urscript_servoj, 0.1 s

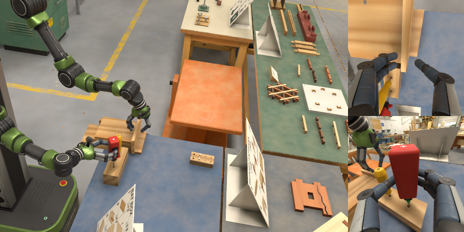R joints 19 -3 94 82 -89 8, 579 -165 972, 85 49 -17, 50 -87 0, 35, tips 0 -26 144, 12 27 146, -12 27 146. L joints -19 28 77 -11 -74 -161, 643 47 924, -14 1 -99, 99 1 -14, 36, tips 0 27 145, 12 -26 146, -12 -26 147. Torso joints 677. Base. Camera 911 -1235 2108, -6 77 -64, 98 15 9
servoj([0.3248, -0.0547, 1.6464, 1.4345, -1.5577, 0.1314]) # right
rq_move(184) # right
set_thumb([0.000, -0.026, 0.144]) # right
set_index([0.012, 0.027, 0.146]) # right
set_middle([-0.012, 0.027, 0.146]) # right
servoj([-0.3268, 0.4895, 1.3385, -0.1916, -1.2999, -2.8138]) # left
rq_move(183) # left
set_thumb([0.000, 0.027, 0.145]) # left
set_index([0.012, -0.026, 0.146]) # left
set_middle([-0.012, -0.026, 0.147]) # left
set_torso([0.677])
set_base([0.000, 0.000, 0.0000])

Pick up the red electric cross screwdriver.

servoj([0.3264, -0.0603, 1.7698, 1.4360, -1.5760, 0.2457]) # right
rq_move(213) # right
set_thumb([0.000, 0.006, 0.129]) # right
set_index([0.012, -0.001, 0.136]) # right
set_middle([-0.012, -0.001, 0.135]) # right
set_index([0.012, -0.025, 0.146]) # left
set_middle([-0.012, -0.025, 0.147]) # left
